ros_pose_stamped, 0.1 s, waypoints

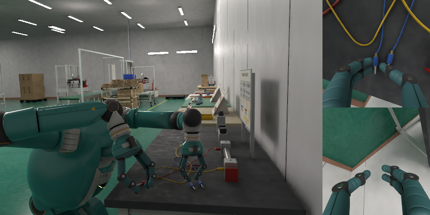R 485 -390 138, 48 -19 -86, 48 87 8, 25, tips 0 -22 145, 12 20 146, -12 20 147. L 548 -55 42, -1 -2 -100, 85 53 -2, 14, tips 0 16 144, 12 -16 146, -12 -16 146. Base. Camera 786 -1045 438, -34 93 -12, 94 34 -3
right_pose: {position: {x: 0.4845, y: -0.3901, z: 0.1379}, orientation: {x: 0.251, y: 0.930, z: -0.028, w: 0.265}}
right_gripper: {position: 0.0246}
right_thumb: {thumb_x: 0.0000, thumb_y: -0.0216, thumb_z: 0.1454}
right_index: {index_x: 0.0115, index_y: 0.0202, index_z: 0.1465}
right_middle: {middle_x: -0.0115, middle_y: 0.0199, middle_z: 0.1466}
left_pose: {position: {x: 0.5479, y: -0.0554, z: 0.0423}, orientation: {x: 0.484, y: 0.875, z: -0.011, w: 0.001}}
left_gripper: {position: 0.0143}
left_thumb: {thumb_x: 0.0000, thumb_y: 0.0156, thumb_z: 0.1440}
left_index: {index_x: 0.0115, index_y: -0.0158, index_z: 0.1456}
left_middle: {middle_x: -0.0115, middle_y: -0.0158, middle_z: 0.1456}
base: {forward: 0.0000, left: 0.0000, turn_left: 0.000}

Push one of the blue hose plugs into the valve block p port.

right_pose: {position: {x: 0.4853, y: -0.3902, z: 0.1376}, orientation: {x: 0.250, y: 0.932, z: -0.034, w: 0.262}}
right_gripper: {position: 0.0250}
right_thumb: {thumb_x: 0.0000, thumb_y: -0.0218, thumb_z: 0.1455}
right_index: {index_x: 0.0115, index_y: 0.0207, index_z: 0.1469}
right_middle: {middle_x: -0.0115, middle_y: 0.0198, middle_z: 0.1466}
left_pose: {position: {x: 0.5454, y: -0.0507, z: 0.0310}, orientation: {x: 0.492, y: 0.871, z: -0.011, w: 0.001}}
left_gripper: {position: 0.0138}
left_thumb: {thumb_x: 0.0000, thumb_y: 0.0144, thumb_z: 0.1435}
left_index: {index_x: 0.0115, index_y: -0.0134, index_z: 0.1448}
left_middle: {middle_x: -0.0115, middle_y: -0.0134, middle_z: 0.1448}
base: {forward: 0.0001, left: -0.0005, turn_left: 0.000}
